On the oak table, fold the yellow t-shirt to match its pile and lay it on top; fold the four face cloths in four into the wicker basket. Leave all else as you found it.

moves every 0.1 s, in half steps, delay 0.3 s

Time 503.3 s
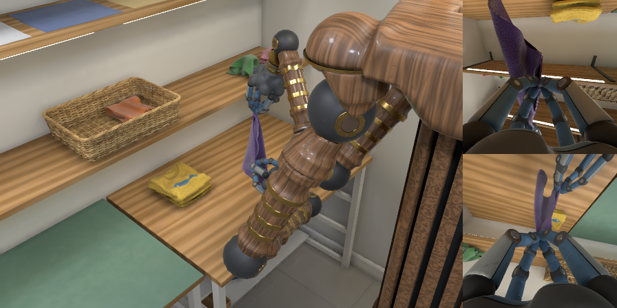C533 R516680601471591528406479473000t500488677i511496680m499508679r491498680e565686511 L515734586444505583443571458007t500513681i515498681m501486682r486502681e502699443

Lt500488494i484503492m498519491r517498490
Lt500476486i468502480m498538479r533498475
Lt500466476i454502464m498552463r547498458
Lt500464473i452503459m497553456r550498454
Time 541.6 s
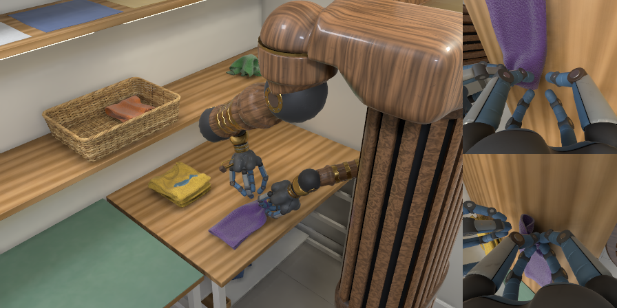C533 R528787591456579542491543410002t500491679i509499675m496512679r479498672e658697564 L512780610520595475403523509040t500530679i530500679m500470679r470500679e485661538

hold
hold
L502498494500504500500
R502500498502500502500 L506498492500508500500
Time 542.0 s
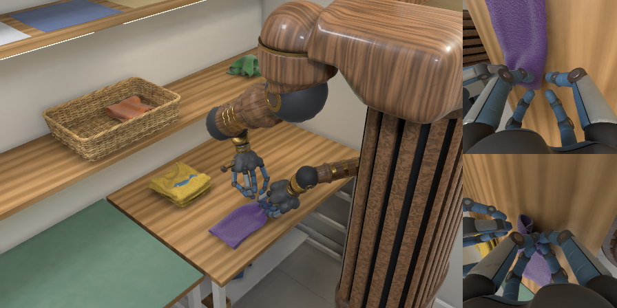C533 R528787591459582540493541409002t500491679i509499675m496512679r479498672e657698565 L513781609520594472404524512040t500530679i530500679m500470679r470500679e489661540

L508500492500510500500
R502498498502500502500 L508500490500512500500
R500498496502500502500 L506502488500512500500
R500498496504500504500 L506506490502508500500
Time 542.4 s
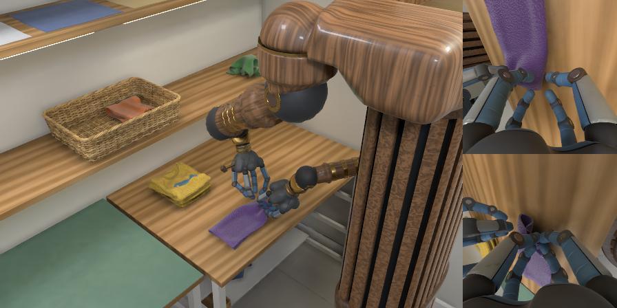C533 R528787591458582540493541409002t500491679i509499675m496512679r479498672e657698565 L514781609519594471404524515040t500530679i530500679m500470679r470500679e489661540

L506512490502504500500
R500498498502502502500 L504518492500502500500
R500498498502500504500 L502522494
R502498498504500504500 L502522496
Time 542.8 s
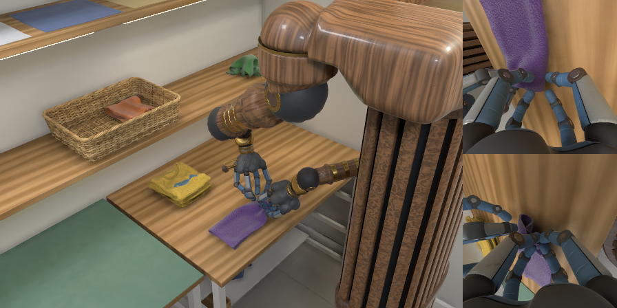C533 R528787591457580542492542410002t500491679i509499675m496512679r479498672e657697564 L515782607517594470406524523040t500530679i530500679m500470679r470500679e490661540

L502522496
L502518496
L500508496
hold
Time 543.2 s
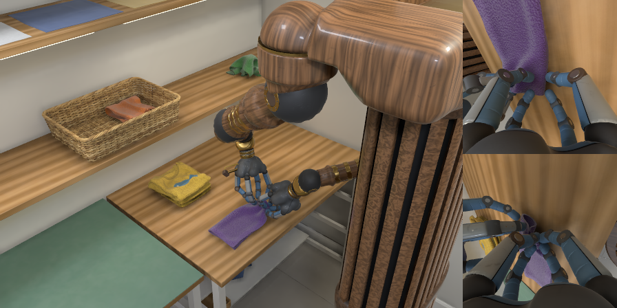C533 R529787591455578543491544411002t500491679i509499675m496512679r479498672e658697564 L516787607517594470406524524041t500530679i530500679m500470679r470500679e495663541

hold
Lt500496501i495500500m500505500r506500500
L500500496
Lt500496500i495500500m500505500r506500500
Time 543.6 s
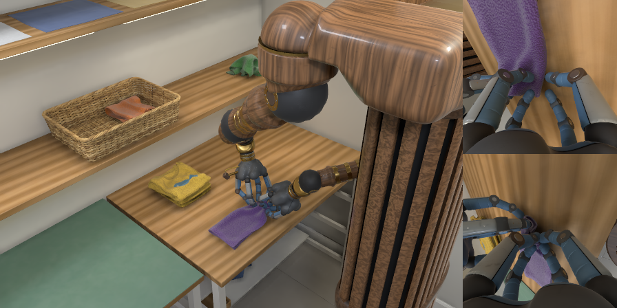C533 R529787591455578544490544411002t500491679i509499675m496512679r479498672e658697564 L516790607517594470406524524040t500529678i530500679m500470679r470500679e499664542

Lt500495500i494500500m500505500r506500500
Lt500495500i495500500m500505500r506500500
Lt500495500i494500499m500506499r506500499
Lt500495500i494500499m500506499r507500499
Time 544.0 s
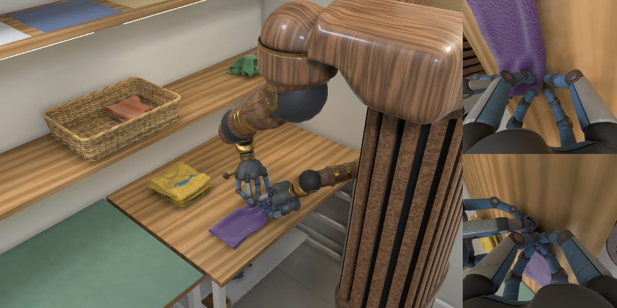C533 R528787591455578544490544411002t500491679i509499675m496512679r479498672e658697564 L516790607516594470406524524031t500525679i526500679m500474679r475500679e500664542

Lt500495500i494500500m500506500r506500500
Lt500495500i495500500m500505500r505500500
Lt500494500i494500500m499506500r506500500
Lt500494499i492501499m499507499r507500499
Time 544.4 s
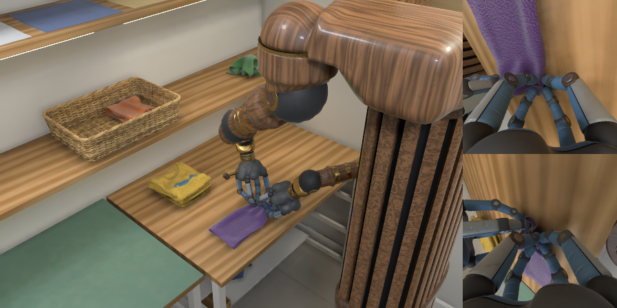C533 R529787591455578543490544411002t500491679i509499675m496512679r479498672e658697564 L516790607517594470406524524020t500519679i520500679m500479679r482500679e500664542

Lt500497499m499508499r508501499
Lt500498498i495501497m500509498
Li496501497m500508498r504501498
Lt500484492i476501487m500521487r522501487
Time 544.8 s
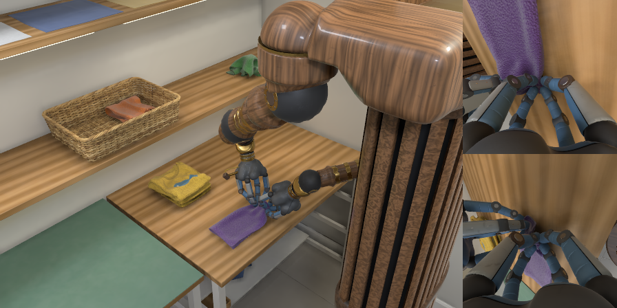C533 R528787591455578543490544411002t500491679i509499675m496512679r479498672e658697564 L516790607517594470406524524014t500516681i518499681m500482681r485499681e500664542

Lt500473483i460501473m500536473r537500472
Lt500465476i450500460m500546460r548500459
Lt500467476i451501460m500545461
hold
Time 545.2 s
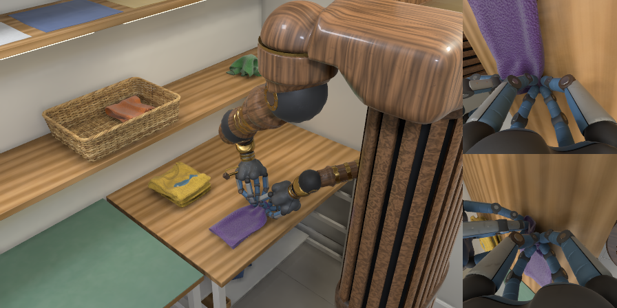C533 R528787591455578543490544411002t500491679i509499675m496512679r479498672e658697564 L516790607517594470406524524010t500516680i518500681m500486681r487500681e500664542

L502500494
hold
hold
L502500494
hold
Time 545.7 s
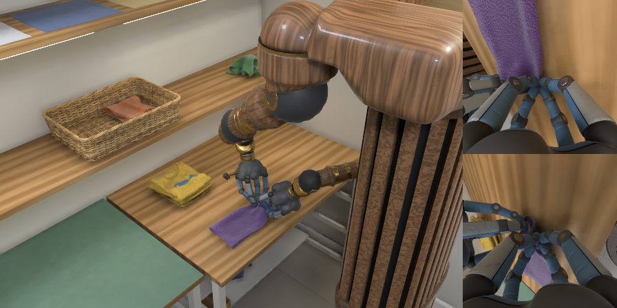C533 R528787591455578543490544411002t500491679i509499675m496512679r479498672e658697564 L516790606517594470406524524007t500513679i516498681m500486680r489498680e500664542

hold
L502500494
L502502494
hold
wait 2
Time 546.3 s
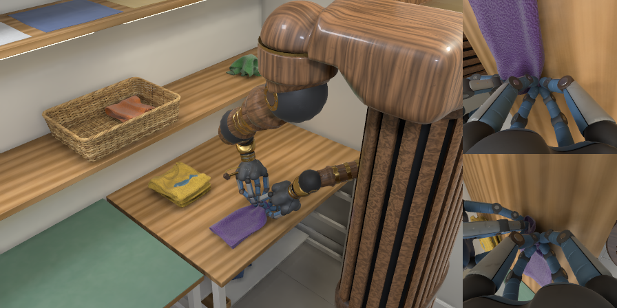C533 R528787591455578543490544411002t500491679i509499675m496512679r479498672e658697564 L516790606517594470406524524007t500513679i516498681m500486680r489498680e499664541

R496490494 L498494492500498500500
R494480492 L494484492500494502500
R492474492 L492478492500492502500
R490472490 L490474494500490500500e458488492
R488468488 L488472492502490500500e452488490
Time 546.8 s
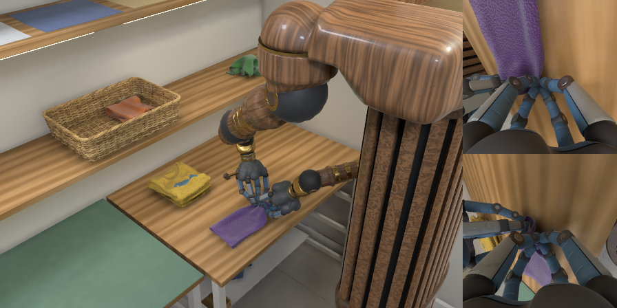C533 R528787591455578543490544411002t500491679i509499675m496512679r479498672e658697564 L516790606517594470406524523007t500513679i516498681m500486680r489498680e498664541

R486468486 L488472492502488500500r545502461
R484470484502500500500 L486470490502488500500
R482472482504500500500 L482470488504490500500
R480474480508500498500 L480470486506490498500
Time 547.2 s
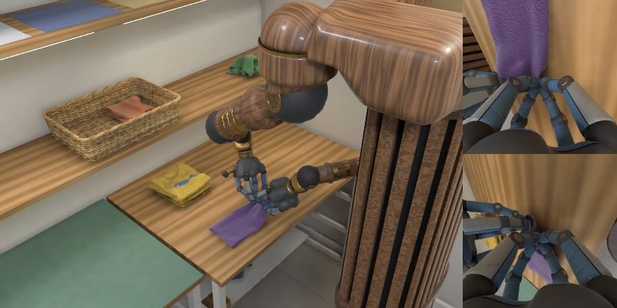C533 R526781589455578543490544411002t500491679i509499675m496512679r479498672e658698564 L514785605518594471404523517007t500513679i516499681m500486680r489498680e487663538

R478476478510500494500 L478472484508490496500
R476480476510500492500 L476474482510490494500
R474484474512500492500 L474476478510488494500
R474486474512500492500 L474482476512490492500e446502444
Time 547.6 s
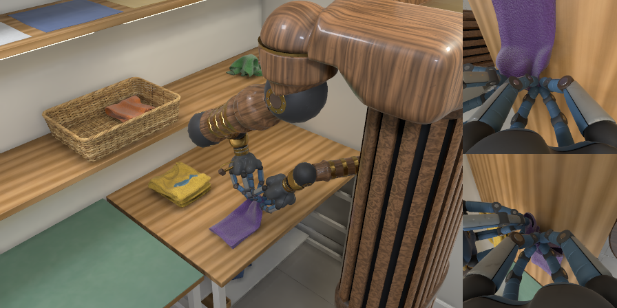C533 R522775586456577545491547412002t500491679i509499675m495512678r479498672e655699563 L511779603520595476403523510007t500513679i516499681m500486680r489498680e474661531

R476490474510500492500 L474484476512492492500
R476494474510500492500 L472486474512492492500
R478496476510500492500 L472492472510494492500
R480498476510500492500 L474496474510496492500
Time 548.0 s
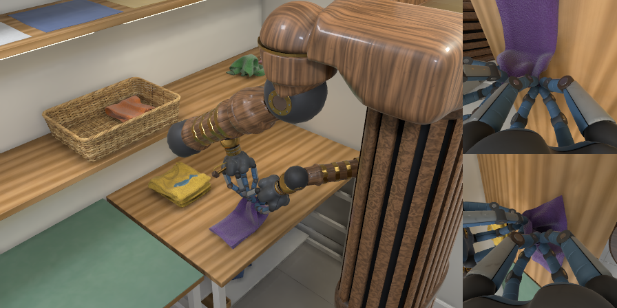C533 R517771582460576551494554416002t500491679i509499675m495512678r479498672e647703560 L505774599526596485404527504007t500513679i516499681m500486680r489498680e461661519

R480500478510500492500 L476496474510496492500
R482500480508500492500 L476498474510496492500
R484500482508500492500 L476500476508498492500e482508456
R486502484508500494500 L480502478506498492500e486506464
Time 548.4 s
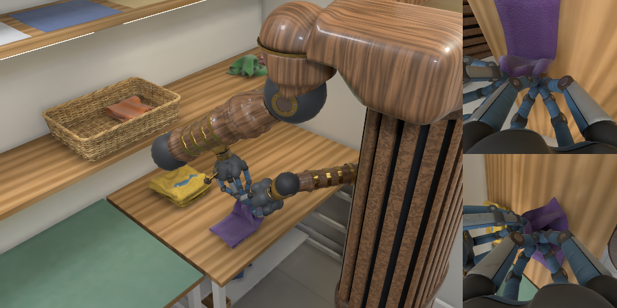C533 R512771577465575557498560420002t500491679i509499675m495512678r479497672e638705556 L499772594532595494405532503007t500513679i516498681m500486680r489498680e452663506

R488500484506500494500r525503483 L482502482506498494500t500469477
R490500486506502494500 L484502482506500494500
R492500488504500496500 L488500484506500496500
R496502494502500498500 L494500490
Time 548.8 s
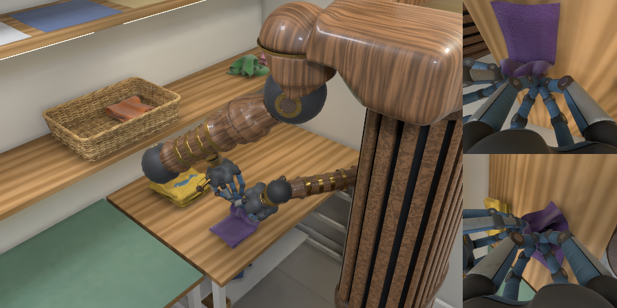C533 R508771573469573561501565424002t500491679i509499675m495512678r479497672e630707553 L494772589537593501407537503007t500513679i516498681m500486680r489498680e448665495

R500500498
hold
hold
L502498500
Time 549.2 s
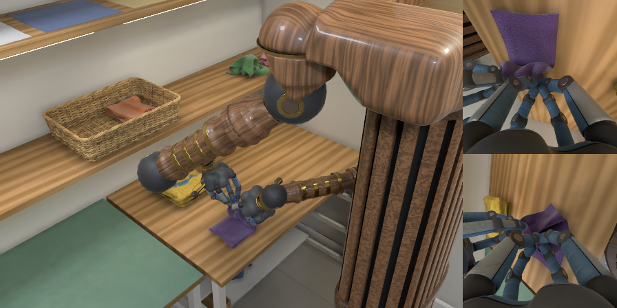C533 R506771571472572563503567426002t500491679i509499675m495512678r479497672e626708552 L491772586540591505408540504007t500513679i516498681m500486680r489498680e446667488

hold
L502498500
R502500500
hold
hold
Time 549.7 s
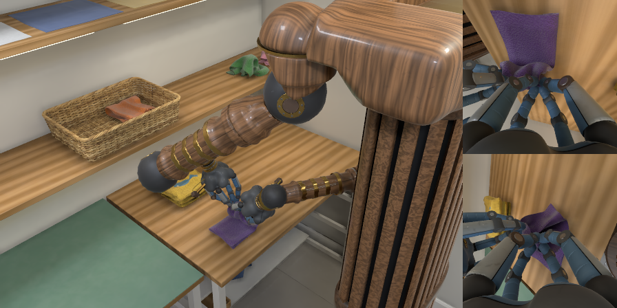C533 R506771571472572563503567426002t500491679i509499675m495512678r479497672e626708552 L491772586540592505408540504007t500513679i516498681m500486680r489498680e447667489

hold
R496500494504500496500 L496500496502500496500
R490502488506500494500 L490502490506500494500
R484502484508500494500 L484504486508500494500
R482504484508500492500 L480506484508500492500
R480506482508500492500 L478508484508500492500
